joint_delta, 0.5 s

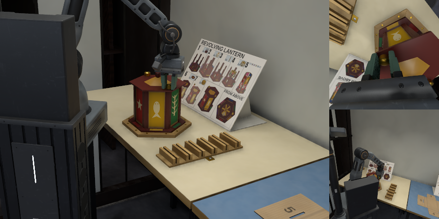R joints 72 8 124 0 48 114, 171 -338 991, 0 0 -100, 10 99 0, 23. Torso joints 507. Base. Camera -1200 -533 1449, 92 14 -37, 16 -99 2

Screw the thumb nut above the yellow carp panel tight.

R500500500500500566527 B500500500
